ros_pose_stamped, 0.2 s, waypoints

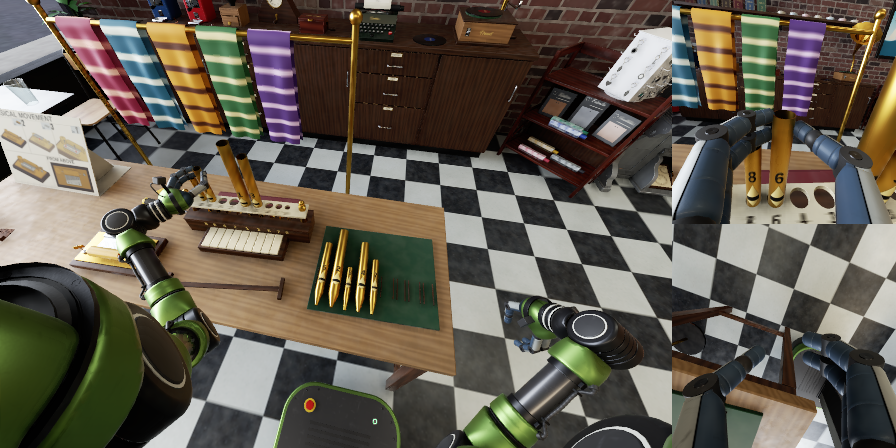R 392 -406 71, 5 -8 -100, -90 -43 -1, 39, tips 0 -29 145, 12 28 146, -12 27 146. L 615 551 249, 100 -2 0, -2 -100 0, 18, tips 0 17 144, 12 -18 146, -12 -18 146. Base. Head 11 52. Camera 106 15 770, 61 12 -79, 20 -98 0
right_pose: {position: {x: 0.3923, y: -0.4062, z: 0.0711}, orientation: {x: 0.844, y: -0.534, z: 0.043, w: 0.019}}
right_gripper: {position: 0.0394}
right_thumb: {thumb_x: 0.0000, thumb_y: -0.0290, thumb_z: 0.1451}
right_index: {index_x: 0.0115, index_y: 0.0277, index_z: 0.1464}
right_middle: {middle_x: -0.0115, middle_y: 0.0273, middle_z: 0.1464}
left_pose: {position: {x: 0.6152, y: 0.5510, z: 0.2487}, orientation: {x: 0.707, y: -0.007, z: 0.707, w: 0.005}}
left_gripper: {position: 0.0182}
left_thumb: {thumb_x: 0.0000, thumb_y: 0.0172, thumb_z: 0.1445}
left_index: {index_x: 0.0115, index_y: -0.0182, index_z: 0.1459}
left_middle: {middle_x: -0.0115, middle_y: -0.0180, middle_z: 0.1460}
base: {forward: 0.0000, left: 0.0000, turn_left: 0.000}
head: {pan: 0.201, tilt: 0.902}

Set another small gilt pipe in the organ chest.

right_pose: {position: {x: 0.3924, y: -0.4060, z: 0.0713}, orientation: {x: 0.844, y: -0.534, z: 0.043, w: 0.019}}
right_gripper: {position: 0.0392}
right_thumb: {thumb_x: 0.0000, thumb_y: -0.0291, thumb_z: 0.1450}
right_index: {index_x: 0.0115, index_y: 0.0275, index_z: 0.1463}
right_middle: {middle_x: -0.0115, middle_y: 0.0273, middle_z: 0.1460}
left_pose: {position: {x: 0.6153, y: 0.5513, z: 0.2477}, orientation: {x: 0.708, y: -0.007, z: 0.706, w: 0.006}}
left_gripper: {position: 0.0204}
left_thumb: {thumb_x: 0.0000, thumb_y: 0.0188, thumb_z: 0.1445}
left_index: {index_x: 0.0115, index_y: -0.0202, index_z: 0.1459}
left_middle: {middle_x: -0.0115, middle_y: -0.0201, middle_z: 0.1460}
